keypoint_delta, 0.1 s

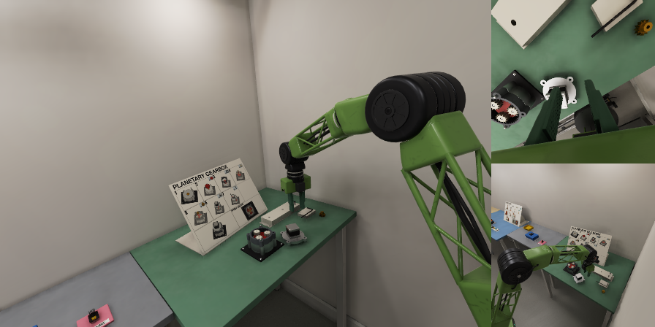R 160 451 871, -1 100 -1, 95 1 31, 37. Camera 548, -3 26 97, 99 11 0

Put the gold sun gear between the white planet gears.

R544506533500501497506499506
